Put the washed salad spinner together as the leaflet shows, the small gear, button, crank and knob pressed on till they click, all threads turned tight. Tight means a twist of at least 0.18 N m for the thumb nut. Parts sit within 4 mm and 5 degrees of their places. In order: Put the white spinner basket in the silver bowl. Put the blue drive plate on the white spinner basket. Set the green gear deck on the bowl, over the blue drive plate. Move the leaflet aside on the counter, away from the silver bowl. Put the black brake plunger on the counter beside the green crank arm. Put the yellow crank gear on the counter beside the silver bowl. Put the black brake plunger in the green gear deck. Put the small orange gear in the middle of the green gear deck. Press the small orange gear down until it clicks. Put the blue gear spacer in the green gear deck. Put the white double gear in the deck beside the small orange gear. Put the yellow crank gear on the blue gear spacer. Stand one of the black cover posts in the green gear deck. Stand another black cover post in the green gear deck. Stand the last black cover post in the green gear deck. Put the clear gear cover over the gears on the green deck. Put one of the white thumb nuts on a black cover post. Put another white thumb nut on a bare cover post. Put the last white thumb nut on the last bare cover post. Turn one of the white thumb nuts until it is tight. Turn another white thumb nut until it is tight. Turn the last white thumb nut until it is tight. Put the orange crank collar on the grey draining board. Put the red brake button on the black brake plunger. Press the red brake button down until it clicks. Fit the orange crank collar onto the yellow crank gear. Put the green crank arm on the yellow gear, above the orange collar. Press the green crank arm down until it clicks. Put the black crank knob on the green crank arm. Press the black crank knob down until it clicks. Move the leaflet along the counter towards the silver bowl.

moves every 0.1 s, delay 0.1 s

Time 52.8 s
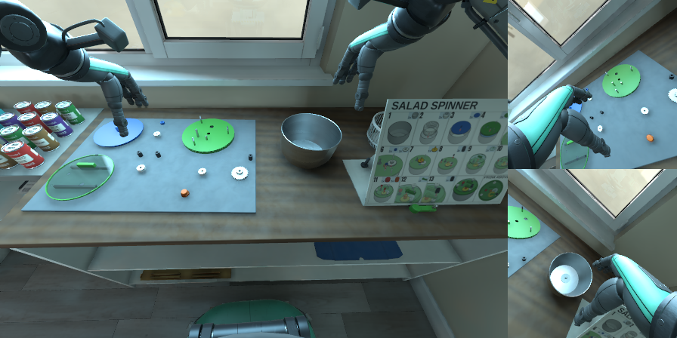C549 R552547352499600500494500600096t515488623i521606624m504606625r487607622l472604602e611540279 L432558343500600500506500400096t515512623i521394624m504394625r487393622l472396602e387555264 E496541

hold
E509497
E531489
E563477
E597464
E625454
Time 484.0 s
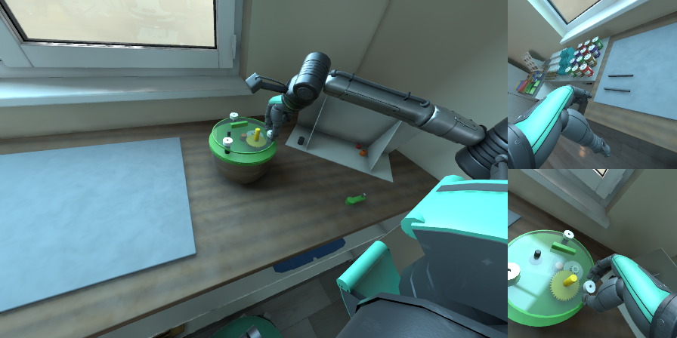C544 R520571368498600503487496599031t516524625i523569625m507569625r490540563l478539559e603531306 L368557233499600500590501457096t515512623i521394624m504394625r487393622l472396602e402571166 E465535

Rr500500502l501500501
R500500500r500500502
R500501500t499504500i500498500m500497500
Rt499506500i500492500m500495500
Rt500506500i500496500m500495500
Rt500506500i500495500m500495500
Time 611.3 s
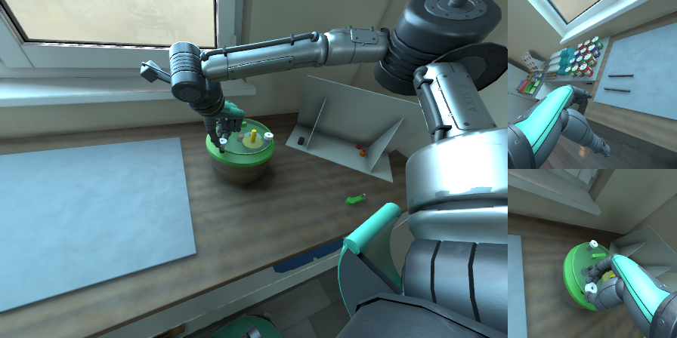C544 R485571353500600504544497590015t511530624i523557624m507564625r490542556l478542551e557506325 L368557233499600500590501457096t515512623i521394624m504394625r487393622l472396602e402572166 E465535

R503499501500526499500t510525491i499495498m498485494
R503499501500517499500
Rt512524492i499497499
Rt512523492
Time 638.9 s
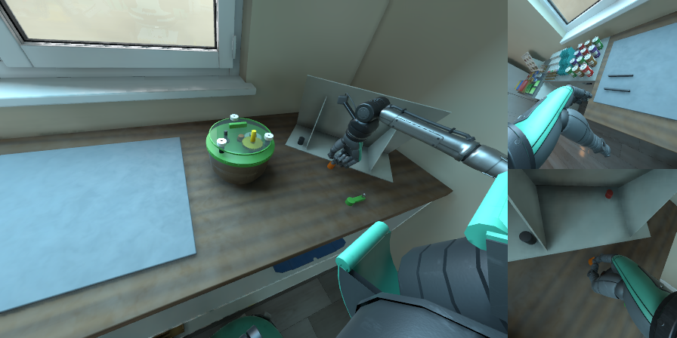C544 R574597369447585493578552535000t533578595i529610621m505540564r490538559l478538554e615538286 L368557233499600500590501457096t515512623i521394624m504394625r487393622l472396602e402572166 E465535

R506498498505500516500e506512479
R506498498505500516500e505512480
R506498498505500516500
R505499498505500517500i499500500
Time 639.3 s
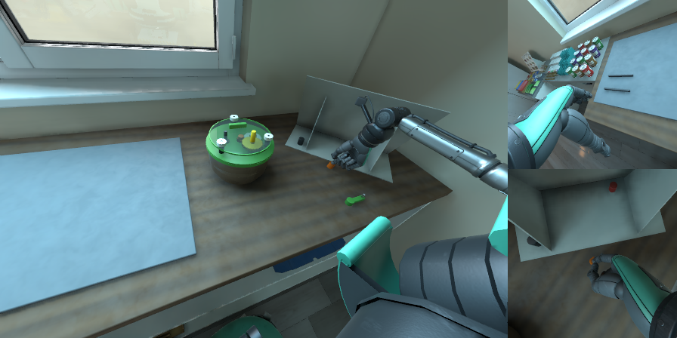C544 R575596369431572498566565539000t533578595i529610621m505540564r490538559l478538554e617542278 L368557233499600500590501457096t515512623i521394624m504394625r487393622l472396602e402572166 E465535

R505499498505500516500
R503500499503500510500
hold
hold
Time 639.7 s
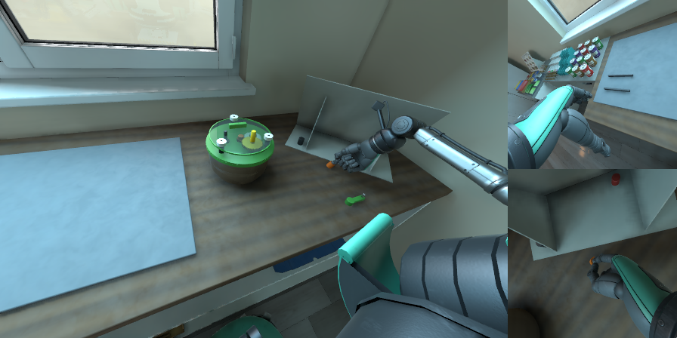C544 R577595369419559502554572543000t533578595i529610621m505540564r490538559l478538554e618546272 L368557233499600500590501457096t515512623i521394624m504394625r487393622l472396602e402572166 E465535

hold
R500501499501500505500
R500501499502500509500
R501501499502500511500i500499500
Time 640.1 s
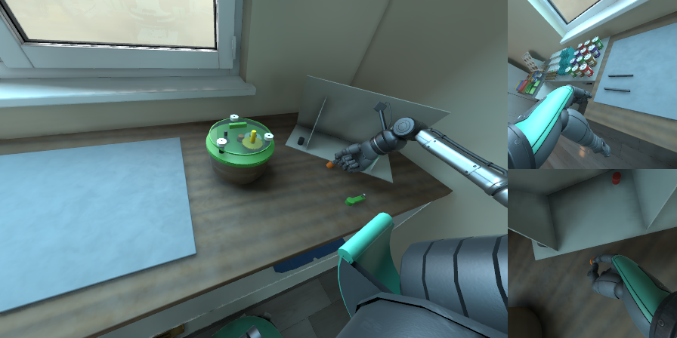C544 R577595369417556503551574544000t533578595i529610621m505540564r490538559l478538554e619546271 L368557233499600500590501457096t515512623i521394624m504394625r487393622l472396602e402572166 E465535

R501501499503499511500
R502501499503499512500
R503500499503500512500
R504500499503500512500
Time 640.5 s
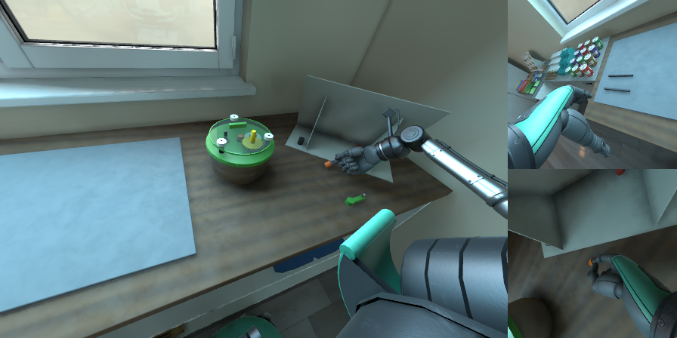C544 R577594368409542504539579548000t533578595i529609621m505540564r490538559l478538554e618550268 L368557233499600500590501457096t515512623i521394624m504394625r487393622l472396602e402572166 E465535

R503499499503500511500
R503499499503500509500
R503499499503500508500i499501500e496514495
R503498499503500508500
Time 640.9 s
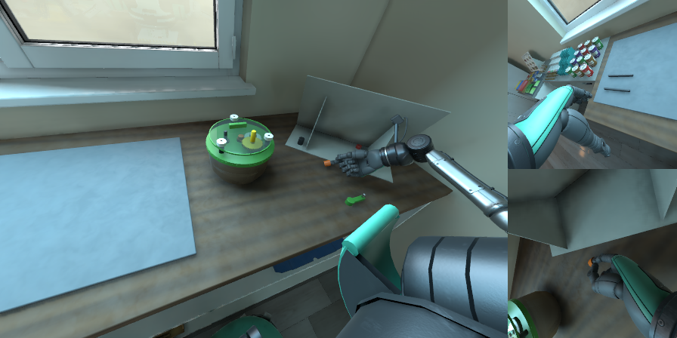C544 R579593368404528506527582551000t533578595i529609621m505540564r490538559l478538554e617554266 L368557233499600500590501457096t515512623i521394624m504394625r487393622l472396602e402572166 E465535

R503498499502500508500
R502498499502500506500
R502497499502500505500i501500500
R501495500
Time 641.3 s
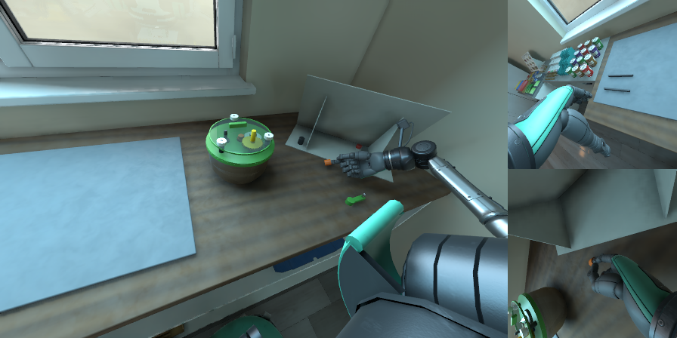C544 R580592367402518507519582554000t533578595i528610621m505540564r490538559l478538554e616559265 L368556233499600500590501457096t515512623i521394624m504394625r487393622l472396602e401571166 E465535

R501493500
R499490500499500498500
R498489500499500496500
R499492500499500497500
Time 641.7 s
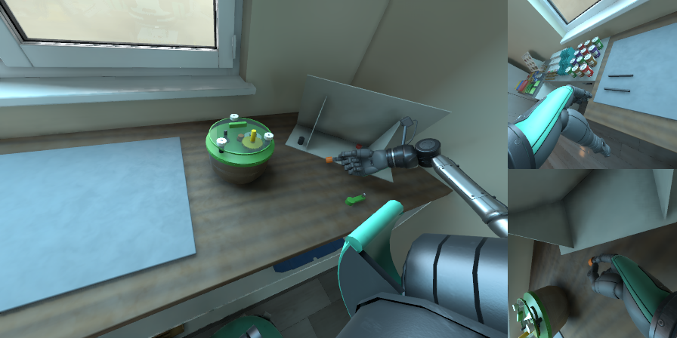C544 R580589367402518507519582554000t533578595i529610621m505540564r490538559l478538554e616558264 L368557233499600500590501457096t515512623i521394624m504394625r487393622l472396602e401571166 E465535

hold
hold
R500500500
hold
Ri500499500 Li499500500m500507500r500502500
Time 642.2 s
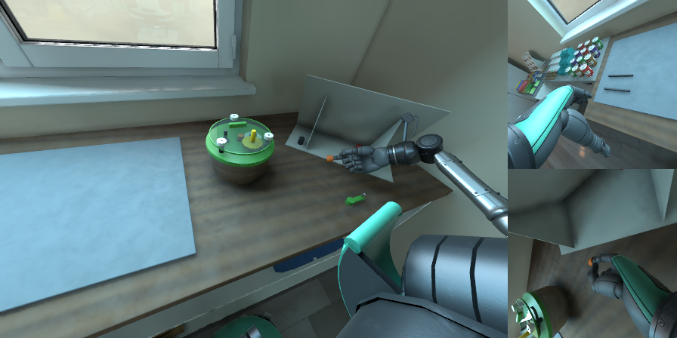C544 R580588367402520507520582553000t533578595i529610621m505540564r490538559l478538554e616557264 L368557233499600500590501457096t515512623i521394624m504394625r487393622l472396602e401571166 E465535

Li497500500m500533494r500520501l501508504
Li495500500m501556473r501552487l503537506
Li495500500m502552456r502563458l507561486
Lm502530460r502544447l506556457
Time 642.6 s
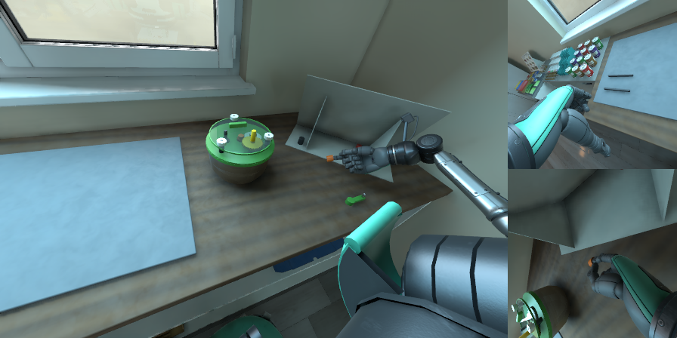C544 R579588367402520507520582553000t533578595i529609621m505540564r490538559l478538554e616557264 L368557233499600500590501457080t515512623i517395624m504439611r488430618l473418609e402571166 E465535

Lm501509477r502516459l505528452
Lm501503491r501502485l501504470
Lm500500494r500500498l500499493
Lm500500496r500500498l500500498
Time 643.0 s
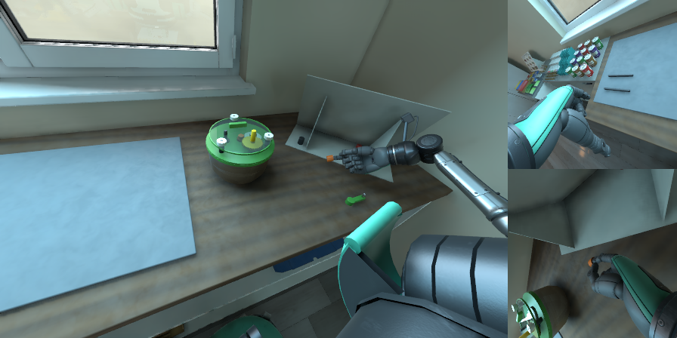C544 R580588367402520507520582553000t533578595i529609621m505540564r490538559l478538554e616557264 L368557233499600500590501457071t515512623i515395624m506457578r490460569l479461561e402571166 E465535

R499498498 Lt500496501i500509502r500499496
R495494494500499499500i500501500 L501500501t500491502i500515502l500500498e500496496
R490491488500497499500 L502500503500501499500t500489501i500516501e499493493
R482491480501493497500 L504500505501503499500t500487500i500512500e498492494
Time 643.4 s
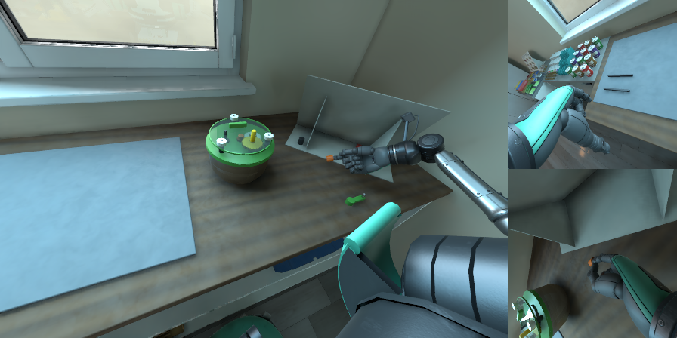C544 R578586366402520506520582553000t533578595i529610621m505540564r490538559l478538554e617557263 L368557233500600500590501457060t515506624i515406626m506457575r490459566l479461560e401571166 E465535

R477494474501489495500 L506501508501504498500t500489500i500511500e498493495
R473496472502485494500 L508501511502504498500t500489500i500512500e497490494
R472498472502483494500 L510501514502505498500t500487500i500512500e497487492
R473500474502483493500 L513502516502506497500t500489500i500505500e496485491
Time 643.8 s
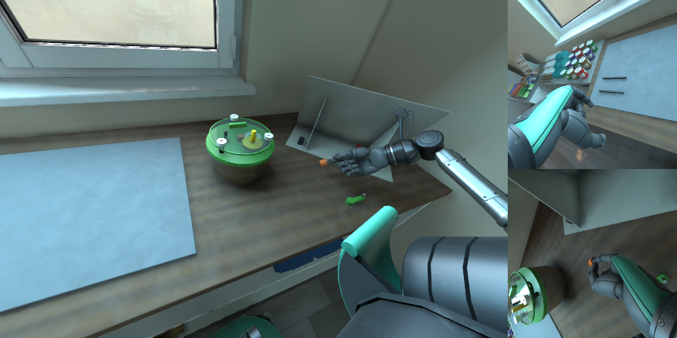C544 R568584355404527490517580558000t533578595i529610621m505540564r490538559l478538554e617556259 L371557237502600502588499452039t515492625i515421626m506457574r490459566l479461560e401567163 E465535

R473499476502483493500 L514501518502507496500t500490500i500505500e495483493
R473499478503482494500 L515502520503507496500t500501500e495487497
R474499479503482494500 L516503522503508496500t500489498i501516497m500500498r500500498l500500498
R475500480504483494500 L518503524503509495500t500499500i500501500m500499500r500501500l501500500
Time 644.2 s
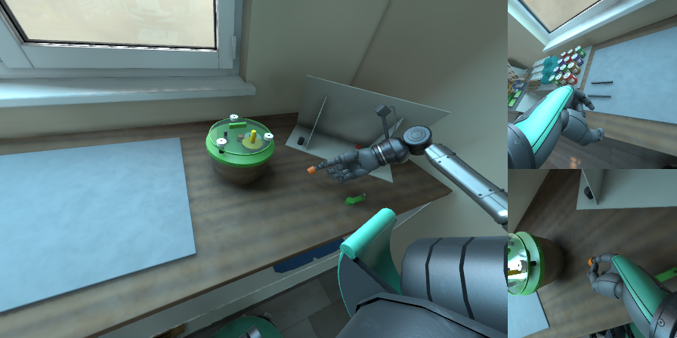C544 R557585344413537469509576564000t533578595i529610621m505540564r490538559l478538554e618554259 L377558245508600504582496443027t515484625i515427626m506457574r490459566l479461560e398561161 E465535

R476499481504483494500e501496508 L519503525503510495500t500496500m500500501l501500500
R476499482504483494500i501499501e500497511 L520504526504510495500i499493501m500500501r500500501l500500501
R476499484504483494500e500496514 L521505527504511495500
R475499484505483494500e500494515 L522506527505511494500
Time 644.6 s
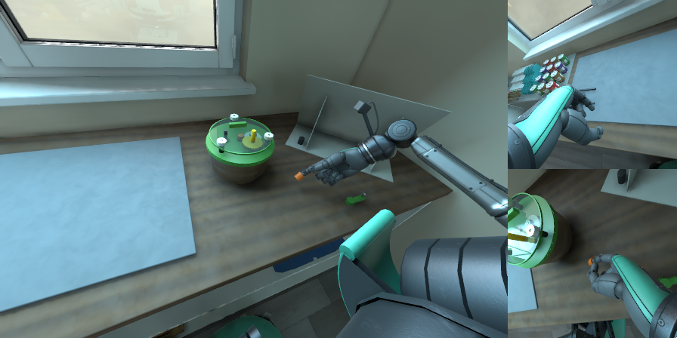C544 R548585335426547451500572570000t533578595i529610622m505540564r490538559l478538554e618552262 L386560256515599506573493432022t515479624i515428625m506456575r490460566l479461560e395556162 E465535

R476500484505483494500i500499500e500494516 L523508528504511494500e493493509
R475499485505483495500i499499500e499493518 L525508529504512494500e492494511
R475499486505483495500e498492520 L526508529505512494500e493497514
R475500485505483495500i499501499e498491521 L526511529505512493500
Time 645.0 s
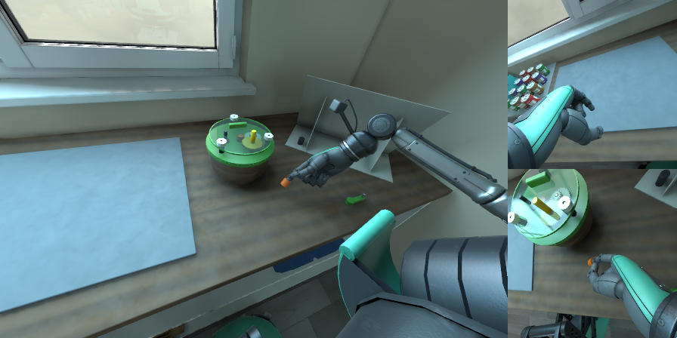C544 R538585328444556439488567573000t533578595i529609622m505540564r490538559l478538554e618549269 L396564267524597507560491421022t515479624i515428625m506457574r490460566l479461560e392551166 E465535

R475499485506483495500e497490522 L526511528505512493500
R474500486506483496500i500502499e495492524 L528513528505513494500
R474500486506483496500 L528514527505513494500
R474499487506483496500 L528515526504512494500
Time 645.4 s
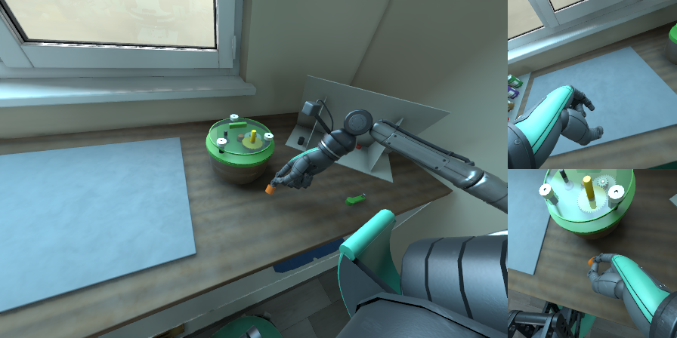C544 R528586322464565432474563574000t533578595i529610621m505540564r490538559l478538554e617546278 L407569278535593508544491411022t515479624i515428625m506457574r490460566l479461560e390557175 E465535

R473500487506483496500 L528516524504511494500
R472499487507483497500 L527516523504511494500
R472500487507484497500 L527517522504512494500
R472500486507484497500 L526518521504511495500
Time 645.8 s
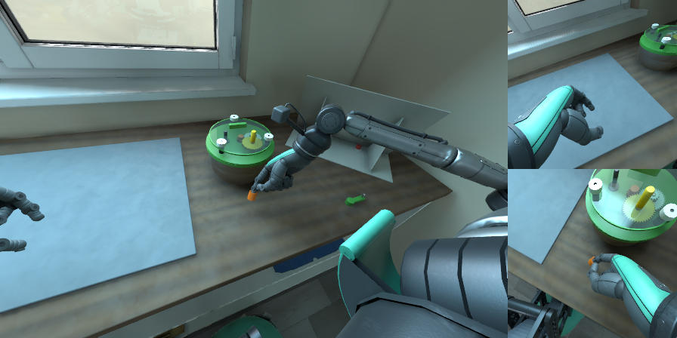C544 R518586317485573433459557571000t533578595i529611621m505540564r490538559l478538554e613540291 L419576288544590506528492404022t515479624i515428625m506457574r490460566l479461560e392566185 E465535

R471500487507483498500 L526518519504510495500
R470499487507483498500i500499500 L525518518504510495500
R468499487507484498500 L524517517503510495500
R467500487507484499500 L522516516503509495500
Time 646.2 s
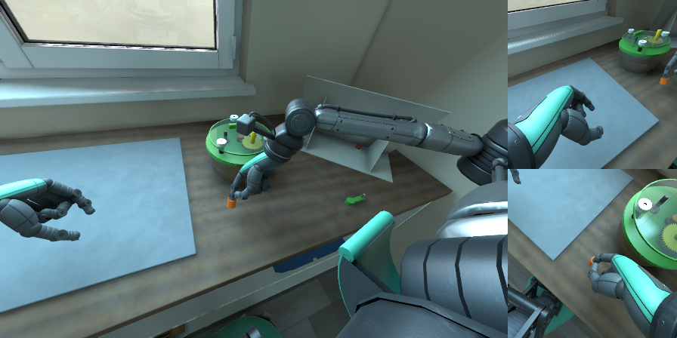C544 R506587311504579439445553564000t533578595i529610621m505540564r490538559l478538554e604532305 L430583296551586503513496401022t515479624i515428625m506457574r490460566l479461560e396574193 E465535

R466500488507483499500i501500501 L520515514503508496500
R464500488507483499500i501499501e458477530 L519515513503507496500
R461500488508484500500i501500501e452476527 L518513511502507496500
R458501489508484500500 L515512510502506497500
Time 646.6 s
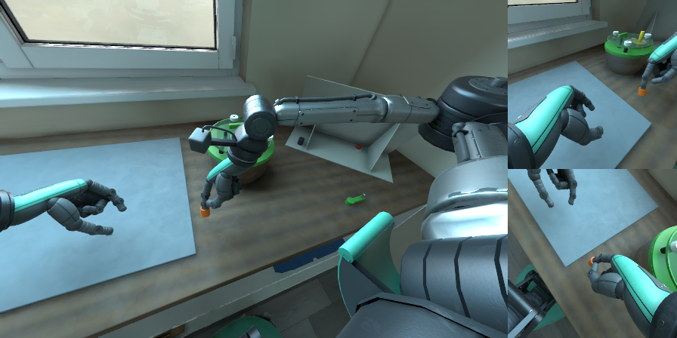C544 R492587306520584450431548554000t533578595i529609622m505540564r490538559l478538554e587524319 L438590302556583499501499400022t515479624i515428625m506457574r490460566l479461560e400579199 E465535

R458503490507485500500i500501499 L513510509502505497500
R462505491505488501500i499499500 L511507507502504498500
R470508493503493501500 L509506505501503498500
R482511497502497501500i499500500 L506504504501502499500
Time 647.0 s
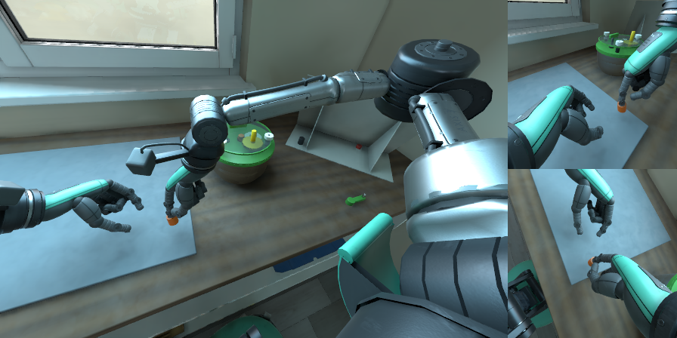C544 R476589302529588462421544543000t533578595i529609622m505540564r490538559l478538554e566517327 L444593305559580497493501400022t515479624i515428625m506457574r490460566l479461560e403582203 E465535

R493512499 L504502502
Ri500501499 L502500501
L501500500
hold
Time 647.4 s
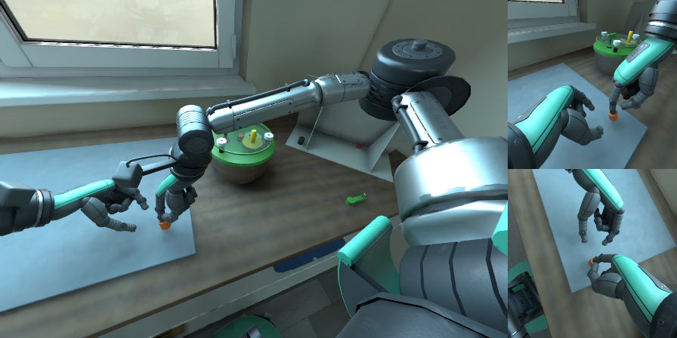C544 R473593302529589464421543543000t533578595i528610621m505540564r490538559l478538554e560518328 L445594306560580497492502400022t515479624i515428625m506457574r490460566l479461560e404583204 E465535

hold
R500500500
R500501500 L503501500
R500503500e499498500 L507505499
R500504500e498499500 L512508499
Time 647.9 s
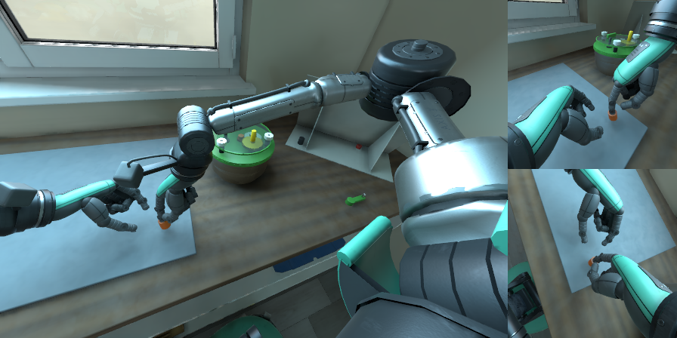C544 R473593302529589464421543543000t533578595i529610621m505540564r490538559l478538554e560518328 L446595306560580497492502400022t515479624i515428625m506457574r490460566l479461560e404583204 E465535

R500504500e498500500 L515511499
R500505500i500500501 L517512500
R501505500 L516512500
R501504500 L514510499
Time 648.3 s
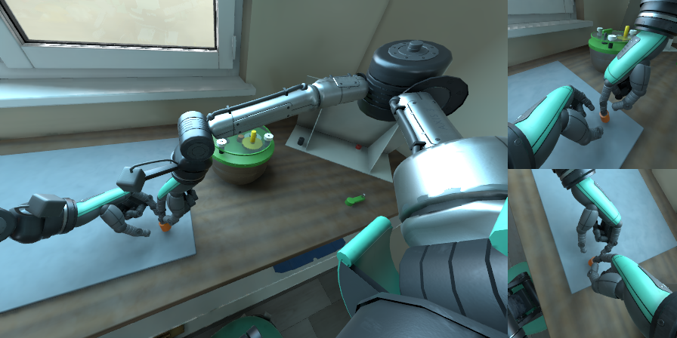C544 R472595302529589464421543543000t533578595i529611621m505540564r490538559l478538554e559518329 L452600306560580497492502400022t515479624i515428625m506457574r490460566l479461560e406585204 E465535

R500501500i501500500 L511508499
Ri501501499 L509506499
L507505499
L505503500
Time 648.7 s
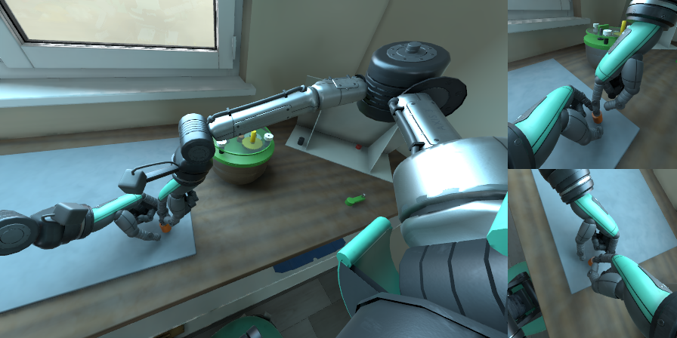C544 R473596302529589464421543543000t533578595i529611621m505540564r490538559l478538554e559518329 L456603306560580497492502400022t515479624i515428625m506457574r490460566l479461560e408587204 E465535

Ri500499500
hold
Ri499498501
hold
